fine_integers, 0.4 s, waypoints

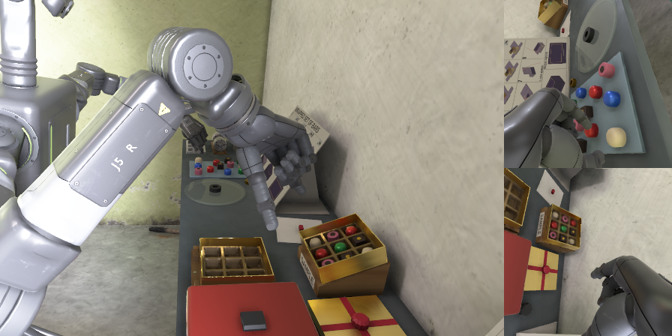R 498 -420 328, 44 -29 -85, 56 83 0, 72, tips 15 -12 123, 16 105 124, 6 44 75, -10 40 66, -21 39 60. L 422 586 65, 44 17 -88, -41 91 -3, 19, tips 15 -23 124, 15 -70 125, 6 -44 74, -10 -40 66, -21 -39 60. Base. Camera 362 -855 542, 18 92 -35, 98 -16 8
49840,-42019,32842,7590,24908,-2115,7196,1510,-1227,12299,1561,10547,12382,588,4391,7475,-1000,3987,6626,-2104,3927,6009,42217,58622,6500,-5718,25978,1007,1887,1506,-2290,12423,1485,-6998,12501,630,-4356,7398,-980,-4026,6615,-2122,-3912,5954,0,0,0

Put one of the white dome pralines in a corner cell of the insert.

49836,-42027,32834,7595,24922,-2107,7190,1492,-1200,12307,1576,10563,12423,581,4319,7503,-1005,3993,6608,-2160,3942,6065,42169,58411,3239,-5719,25981,1009,1851,1517,-2277,12423,1459,-7012,12496,620,-4434,7413,-982,-4027,6622,-2054,-3866,5965,0,-7,-1
